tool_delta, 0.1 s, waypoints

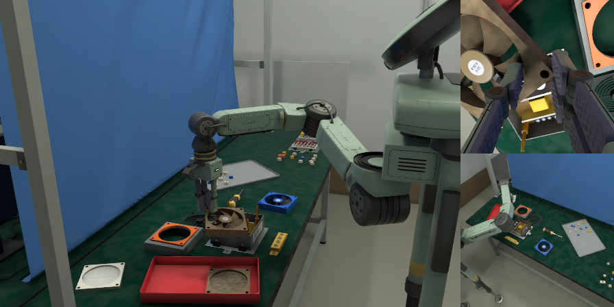R -74 544 1159, 3 100 0, -76 2 65, 28. Base. Camera 712, -1 31 95, 100 2 0

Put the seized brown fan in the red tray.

R542483522501507573495 B501500500
